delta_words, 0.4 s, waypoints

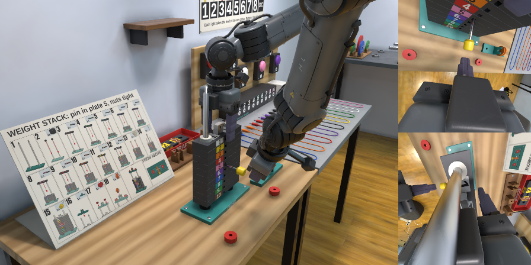R 51 366 840, 0 100 1, -81 0 59, 62. L 144 454 768, -14 84 52, 55 -37 75, 0. Base. Camera 577, 0 40 92, 100 0 0

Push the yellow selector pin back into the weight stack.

R up 14 near 1 tipaway 0 L left 9 up 1 away 7
